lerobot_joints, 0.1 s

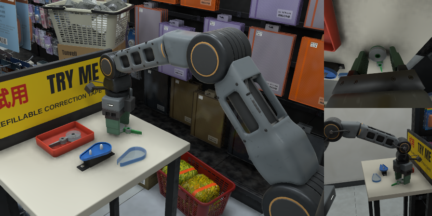R joints -10 38 76 0 65 -27, 596 98 19, 1 0 -100, 61 -79 1, 56. Torso joints 373. Base. Camera -157 485 497, 73 -52 -45, -57 -82 4
{"j1.pos": -10.4, "j2.pos": 38.1, "j3.pos": 76.1, "j4.pos": -0.2, "j5.pos": 65.3, "j6.pos": -27.0, "grip.pos": 59, "t1.pos": 373.1, "forward.pos": 0.0, "left.pos": 0.0, "turn_left.pos": 0.0}

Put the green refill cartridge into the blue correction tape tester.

{"j1.pos": -10.4, "j2.pos": 38.1, "j3.pos": 76.1, "j4.pos": -0.2, "j5.pos": 65.3, "j6.pos": -27.0, "grip.pos": 32, "t1.pos": 373.1, "forward.pos": 0.3, "left.pos": 0.0, "turn_left.pos": 0.0}
